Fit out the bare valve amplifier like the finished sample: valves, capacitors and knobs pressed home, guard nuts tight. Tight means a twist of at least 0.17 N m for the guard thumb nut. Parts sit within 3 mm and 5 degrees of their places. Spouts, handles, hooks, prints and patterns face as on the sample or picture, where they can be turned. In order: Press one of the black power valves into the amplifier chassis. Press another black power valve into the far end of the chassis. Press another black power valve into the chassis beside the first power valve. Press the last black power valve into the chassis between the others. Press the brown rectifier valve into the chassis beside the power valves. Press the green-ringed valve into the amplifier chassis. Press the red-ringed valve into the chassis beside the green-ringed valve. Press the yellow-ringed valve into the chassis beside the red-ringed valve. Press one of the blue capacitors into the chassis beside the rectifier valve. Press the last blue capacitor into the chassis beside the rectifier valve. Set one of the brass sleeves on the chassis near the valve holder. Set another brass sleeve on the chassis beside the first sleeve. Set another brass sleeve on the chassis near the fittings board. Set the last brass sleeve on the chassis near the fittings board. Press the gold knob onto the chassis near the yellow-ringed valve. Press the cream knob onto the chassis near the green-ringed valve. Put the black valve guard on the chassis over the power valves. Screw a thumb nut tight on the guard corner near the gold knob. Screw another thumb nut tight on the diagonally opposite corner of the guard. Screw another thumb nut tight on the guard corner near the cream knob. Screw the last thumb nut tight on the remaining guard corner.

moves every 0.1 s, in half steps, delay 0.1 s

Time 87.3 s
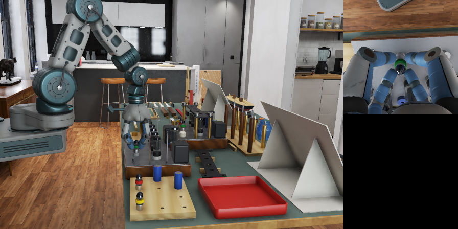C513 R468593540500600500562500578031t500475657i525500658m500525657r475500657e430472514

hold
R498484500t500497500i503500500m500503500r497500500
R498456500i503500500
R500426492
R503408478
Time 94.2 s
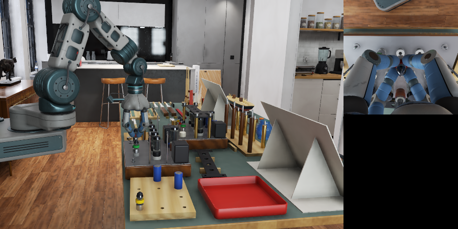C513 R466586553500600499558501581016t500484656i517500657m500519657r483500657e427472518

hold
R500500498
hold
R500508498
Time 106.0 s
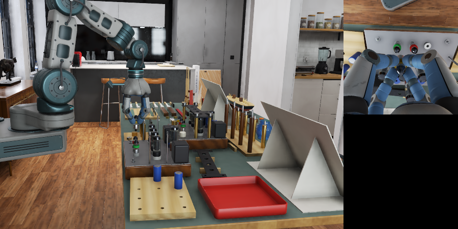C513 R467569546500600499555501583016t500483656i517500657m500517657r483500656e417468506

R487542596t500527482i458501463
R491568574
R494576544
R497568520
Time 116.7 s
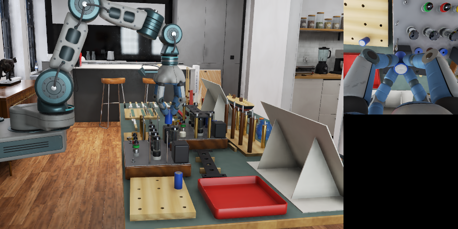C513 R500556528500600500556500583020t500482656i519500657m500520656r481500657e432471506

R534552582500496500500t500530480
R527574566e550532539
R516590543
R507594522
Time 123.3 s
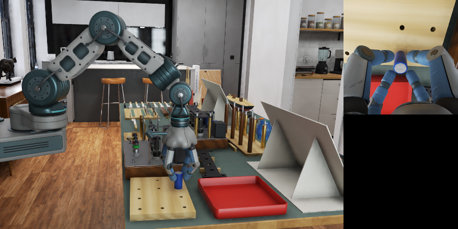C513 R508601489500600499558500581039t500471658i529500658m500529658r472500657e453489492

Rt500506500i494500500m500495500r504500501
hold
R500500500t500506500i494500500m500495500r504500500
Rt500506500i494500500m500495500r506500500
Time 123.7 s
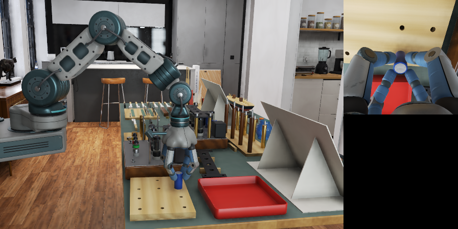C513 R508601489500600499558500581030t500476658i524500658m500525658r475500658e452489492

Rt500506500i494500500m500495500r506500500
Rt500503500i494500500m500495500r505500500
Rt500507496i490500495m500490495r509500495
Rt500520489i471500482m500471483r528500483
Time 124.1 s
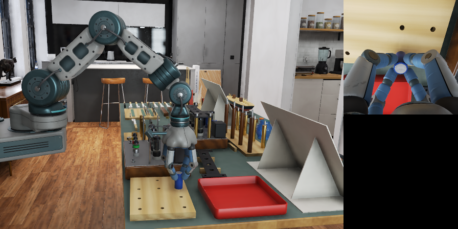C513 R508601489500600499558500581024t500480659i520500659m500522659r478500659e452489492

Rt500530480i457500466m500457467r543500467
Rt500533477i454500460m500454461r546500462
Ri454500461
Rt500531478r545500463
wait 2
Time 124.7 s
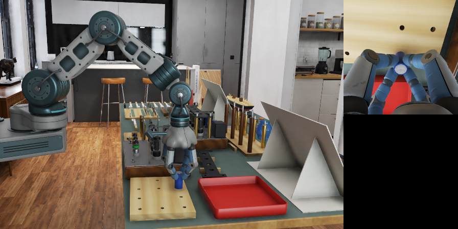C513 R508601489500600499558500581020t500482657i518500657m500520657r480500657e453489492

R500474500
R500446500
R500416502e461468499
R499398506e457466500
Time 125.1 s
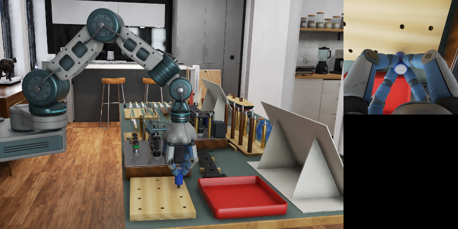C513 R508595489500600499558500581020t500482656i518500657m500520657r480500657e450486492

R499390520
R497396538
R497412565500502502500
R496430585
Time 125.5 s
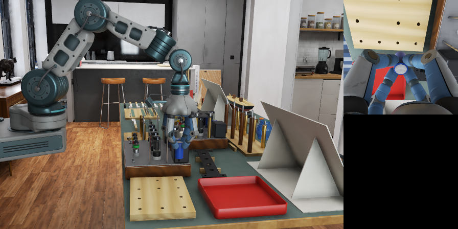C513 R507574493501600499558500581020t500482656i518500657m500520657r480500657e441479494

R494450601500502500500
R492468609
R492478611502502500500
R493482614501502502500
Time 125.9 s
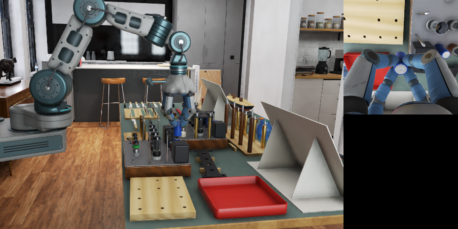C513 R506562513501600499559500580020t500482656i518500657m500520657r480500657e438475503

R493482614
R491482613500502500500
R492482611e509506547
R494486612500502500500
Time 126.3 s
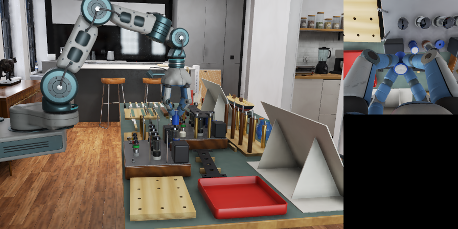C513 R505558537500600499561501579019t500482656i518500657m500520657r480500657e439474514

R492496611
R492514609502502500500
R494542593
R495572571t500531480
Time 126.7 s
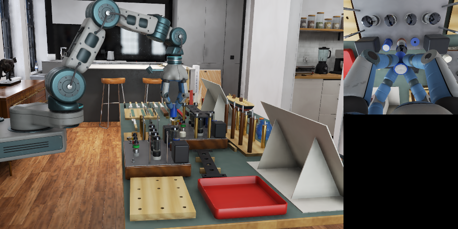C513 R503558561500600499562501579019t500482656i518500657m500520657r480500657e442476526

R498594543
R499602520
R499588504
R500564500
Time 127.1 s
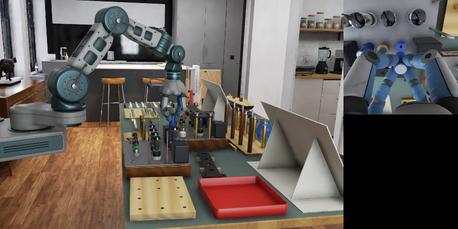C513 R503576572500600499562501578019t500482656i518500657m500520657r480500657e448481535

R500532500500502498500
R499510498
R499500498500500500500
hold
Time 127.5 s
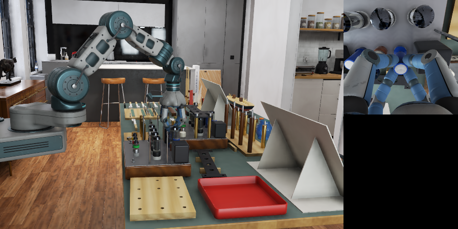C513 R502584572500600499563500578019t500482656i518500657m500520657r480500657e451484536

hold
R502506500
R502510500
R502512500
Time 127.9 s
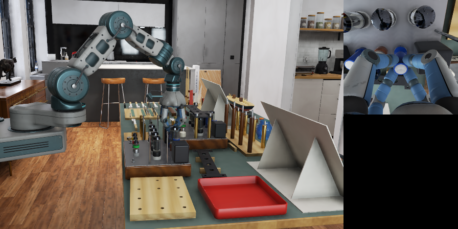C513 R503585572500600500562500578019t500482656i518500657m500520657r480500657e451484536

R500512500e502508499
R498514500e503512497
R499516498e502508499
R500522498
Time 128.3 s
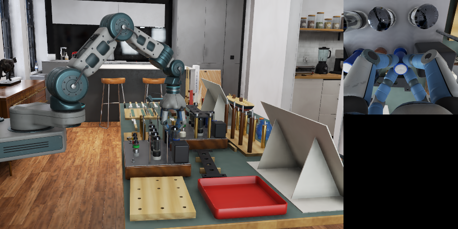C513 R503587572500600499562500578019t500482656i518500657m500520657r480500657e452486536

R500528498
R500532498
R500536498t500531478m500455462
R500532498
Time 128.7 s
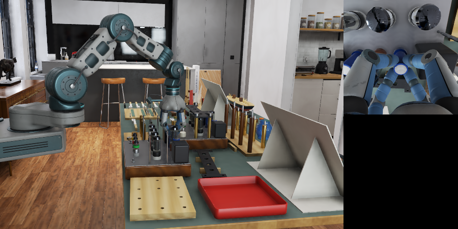C513 R502589572500600500562500578019t500482656i518500657m500520657r480500657e452486537

hold
R500520498
R500512498
R500506498
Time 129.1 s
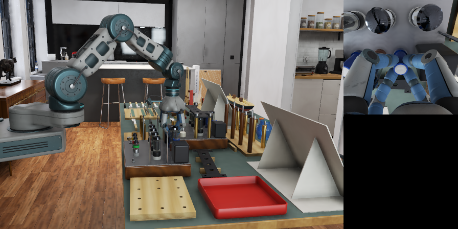C513 R502590572501600500562499578019t500482656i518500657m500520657r480500657e452486537

R500504500
R500502500
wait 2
Rt500517491i474500484m500474485r526500485
Rt500499500i501500500m500499500r501500500
Rt500498500i502500500m500502500r498500500
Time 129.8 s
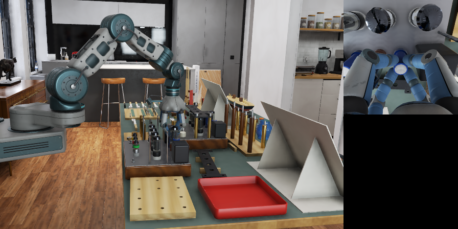C513 R502589572500600500562500578020t500481656i519500657m500520657r480500657e452486537

Rt500496500i504500500m500504500r496500500
Rt500497499m500504499r496500499
Ri503500500
Rt500499500i504500500r499500500
